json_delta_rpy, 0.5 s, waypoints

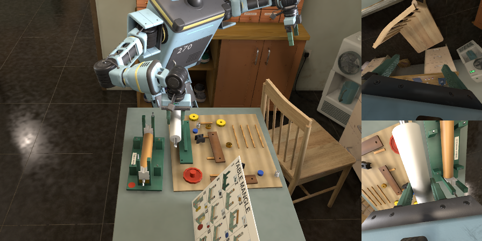R 486 -415 206, 1 0 -100, -63 -77 0, 43. L 444 385 311, 31 15 -94, -42 91 1, 110. Base. Camera 1301 -1105 1128, -57 50 -65, 64 77 4

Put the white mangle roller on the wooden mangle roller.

{"right": {"position": {"x": -39.4, "y": -110.2, "z": -10.0}, "rotation": {"roll": -0.4, "pitch": 0.1, "yaw": -0.7}, "grip": 0.30}, "left": {"position": {"x": 0.6, "y": -0.3, "z": -0.3}}, "base": {"forward": 0.0, "left": 0.1, "turn_left": 0.0}}
